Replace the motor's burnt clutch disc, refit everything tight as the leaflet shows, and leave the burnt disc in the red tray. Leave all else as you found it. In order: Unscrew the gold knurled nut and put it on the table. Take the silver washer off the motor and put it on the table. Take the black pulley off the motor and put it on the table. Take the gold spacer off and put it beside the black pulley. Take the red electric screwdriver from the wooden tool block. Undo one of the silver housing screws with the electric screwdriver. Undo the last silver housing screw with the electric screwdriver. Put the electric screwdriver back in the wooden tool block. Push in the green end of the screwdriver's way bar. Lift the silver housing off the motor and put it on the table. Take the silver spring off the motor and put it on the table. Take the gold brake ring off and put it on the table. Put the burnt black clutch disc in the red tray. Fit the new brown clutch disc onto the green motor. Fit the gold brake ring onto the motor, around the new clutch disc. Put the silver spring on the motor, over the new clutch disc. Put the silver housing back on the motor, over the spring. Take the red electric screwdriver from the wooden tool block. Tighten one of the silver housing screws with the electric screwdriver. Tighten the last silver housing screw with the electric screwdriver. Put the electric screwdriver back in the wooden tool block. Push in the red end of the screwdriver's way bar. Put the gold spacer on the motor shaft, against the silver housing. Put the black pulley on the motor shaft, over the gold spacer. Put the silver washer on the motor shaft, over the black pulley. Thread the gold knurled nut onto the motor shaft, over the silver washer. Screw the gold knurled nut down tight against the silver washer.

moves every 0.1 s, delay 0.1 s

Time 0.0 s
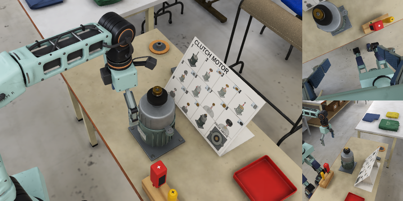C552 R481683392500600500540500408138e416607332

hold
B501503503
B505509510
B510517519
B514524526
B516529531
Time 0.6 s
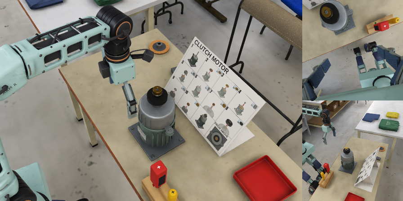C552 R479683400500600500543500410138e416607337

B516529532
B515527530
B512522524
B508514516
B503506507
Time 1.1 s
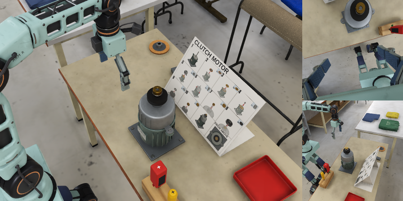C552 R470683425500600499553499415138e415607355

hold
hold
hold
hold
hold
R502501500500502500500
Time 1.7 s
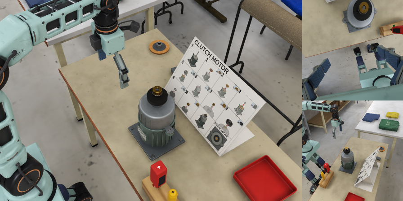C552 R470683426500600500553500415138e415607357

R506503500500505501460
R512506501500510501460
R517508501500514500460
R521507500500516500460
R524506501500518500460
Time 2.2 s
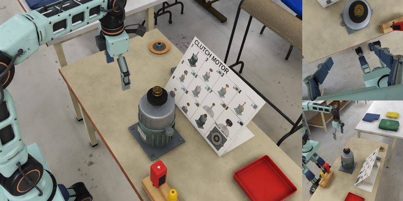C552 R475685426499600500541500409118e418608360

R526506501500518500460
R527505501500519499462
R527503501500519499500
R526503502500518500500
R525503501500518500500
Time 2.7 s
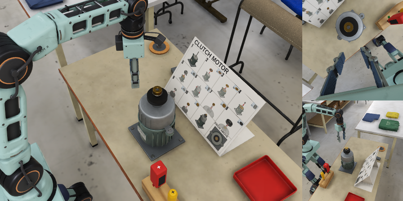C552 R488688426499600499507500400051e425610366

R524503501500518499500
R522503500500518499500
R520504501500518500500
R518504501500518500500
R515505501500518499500
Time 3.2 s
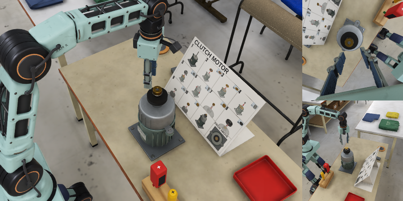C552 R501690426499600499472499404051e433614373

R511506500500517499500
R507506500501515499500
R503505500501511500500
R500503500500507500500
hold
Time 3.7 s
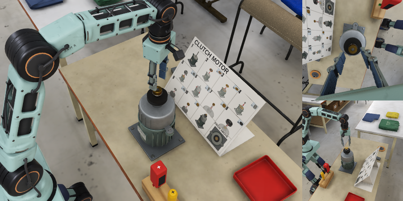C552 R507693426499600500445500416051e435616375

hold
R500500500500500500500
hold
R500501500
R501506500
R501512500
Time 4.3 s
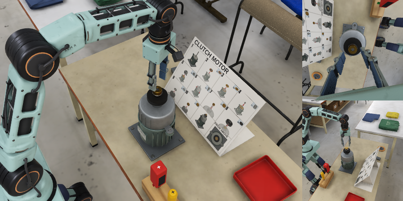C552 R507693427499600500443500418051e435616376

R500518500
R500521500
R500518500
R500512500
hold
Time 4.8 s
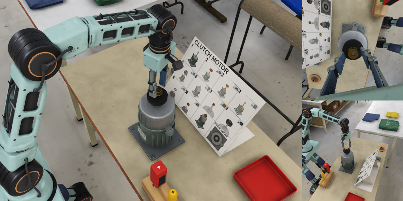C552 R507703426499600500443499418051e436617377

hold
R500500500
R500500500500500500468
hold
hold
hold
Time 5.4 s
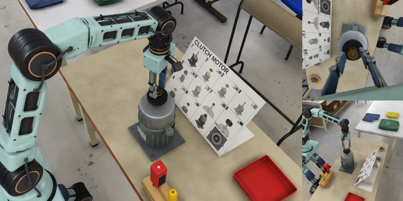C552 R507704426499600500443500418039e436617377

hold
hold
hold
hold
R500500501500488500500
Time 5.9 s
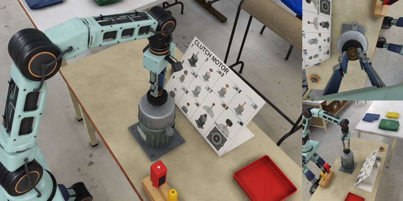C552 R507704426499600500443499418029e436617377

R500500501500467500500
R500500501501451500500
R500500500501446500500
R500500500501446500500
R500500500501447500500
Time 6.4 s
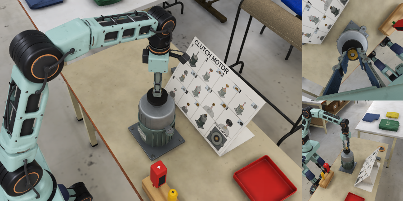C552 R507704426499600499503499400029e438617375

R500500500501446500500
R500500500501446500500
R501500500501447500500
R501500500501447501500
R501500500501447501500
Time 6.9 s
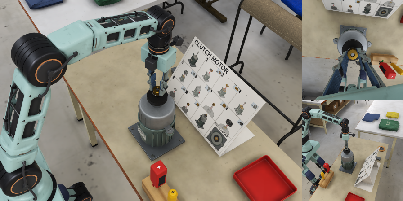C552 R506703427500600499586499449029e440616372

R501500499501447501500
R501500499501447501500
R501500499501447501500
R501500500501447500500
R501500500500447500500
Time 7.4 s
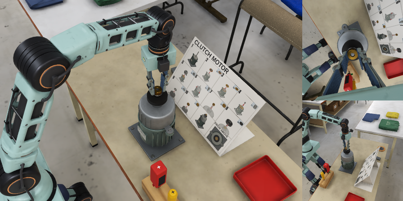C552 R506703427500600500589500546029e442616369

R501500500500447500500
R502500500501447500500
R502500500501447500500
R502500500501447500500
R502500500501459500500
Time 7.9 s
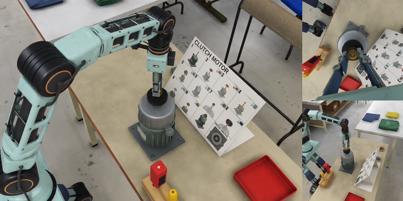C552 R506703426500600500508501600029e445617366

R502500500500480500500
hold
hold
R502500500501500500513
hold
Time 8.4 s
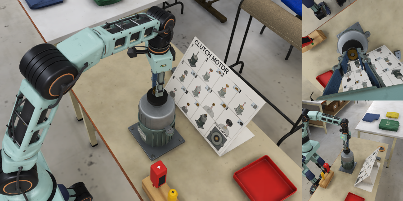C552 R506703426500600499471501596029e447617365

R500500500500501500500
hold
R500500500500504500500
R500500500500523500500
R500500500500544500500
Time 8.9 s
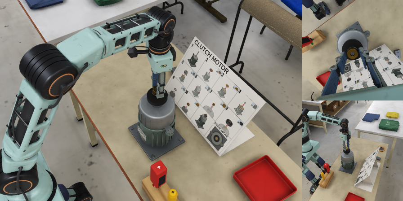C552 R507703426500600500474500596042e446617364

R499500500500553500500
R500500500500555500500
R500500500499556501500
R500500500499555501500
R500500500500555500500
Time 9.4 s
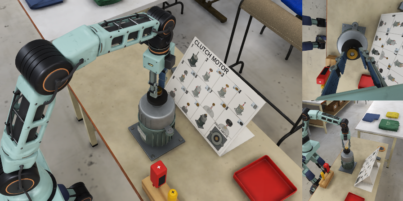C552 R507703426500600500563500577042e444617367

R500500500500554500500
R500500500500554500500
R500501500499555500500
R499500500499555500500
R500500500500556500500
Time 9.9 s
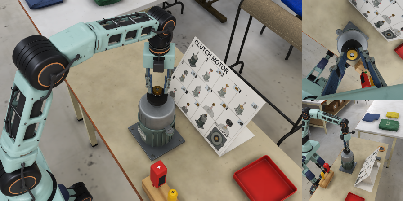C552 R507703426500600500599500485042e441616370

R500500500500555500500
R500500500500555501500
R500500500500555500500
R500500500500554500500
R500500500500554500500
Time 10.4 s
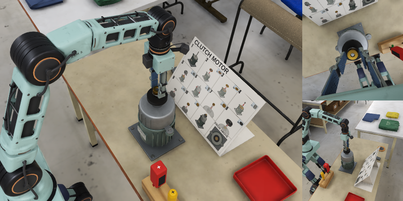C552 R507703426500600500535500406042e438616373

R500500500499556501500
R500500500499555501500
R500500500500554500500
R501500500500555499500
R500500500500556500500
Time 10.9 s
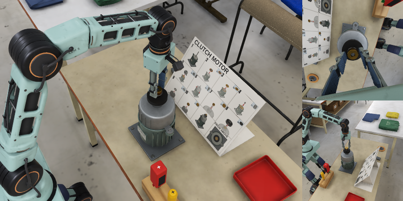C552 R507703426499600500437499422042e436617377

R500501500499556500500
R500501500499555500500
R500500501500555500500
R500499500500551500500
R500500500500531500500
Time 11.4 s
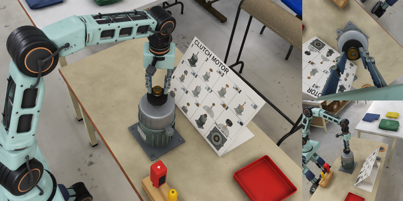C552 R507703426500600500401500517042e434617380

R500500500500511500500
hold
R500500500500500500500
hold
R500500500500500500477
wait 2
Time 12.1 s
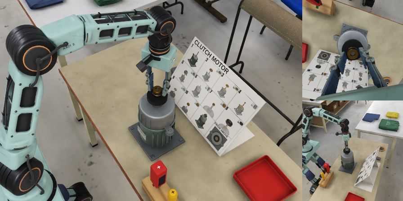C552 R507703426500600500410500543042e433617381

hold
hold
hold
R501500500500496500500
R501500500500477500500
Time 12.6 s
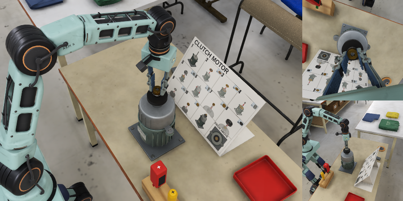C552 R506703426499600500410500543029e433617381

R501500500500456500500
R501500500500446500500
R501500500501445500500
R501500500501445500500
R501500500501445500500
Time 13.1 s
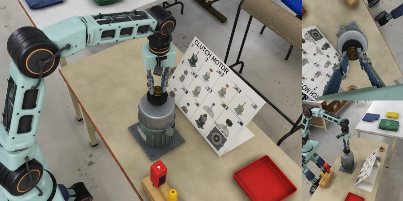C552 R506703427499600499405499469029e435617378

R501499500501445500500
R501499500501445500500
R501499500501445500500
R502499500501445500500
R502499500501444500500
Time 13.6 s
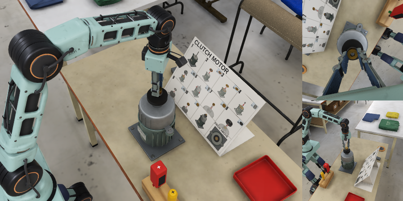C552 R506703426500600499479499402029e437616375

R502499500501444500500
R502499500501445500500
R502499500501445500500
R502499500501444500500
R501499500501445501500
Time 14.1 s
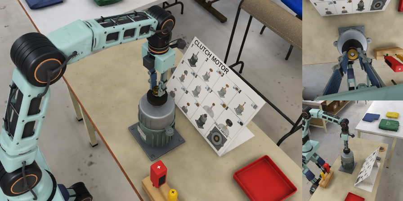C552 R506703426500600499574499433029e440616372

R501499501501445501500
R501499501501445501500
R501499501501445501500
R501499501501445501500
R501499500501444501500
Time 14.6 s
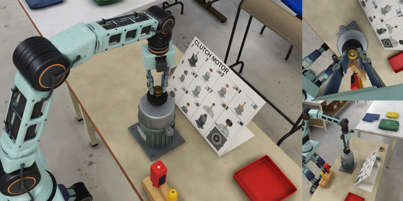C552 R506703426500600499595500531029e442616369

R501499500501444501500
R501499500500445500500
R501499500500446500500
R501499500500444500500
R501499500500449500500
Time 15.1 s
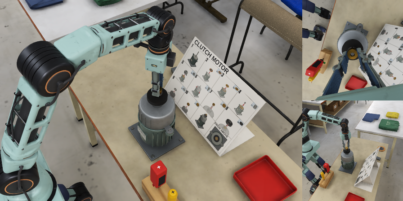C552 R507703426500600500521500598029e445617366

R501499500500468500500
R501499500500489500500
hold
hold
R501499500500500500513
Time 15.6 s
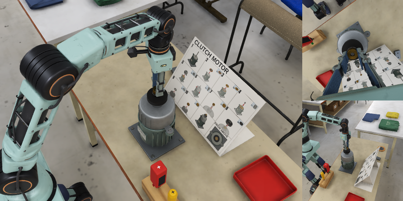C552 R507703426500600500471500596029e447617364

hold
hold
hold
R499501500500504500500
R499501500500524500500
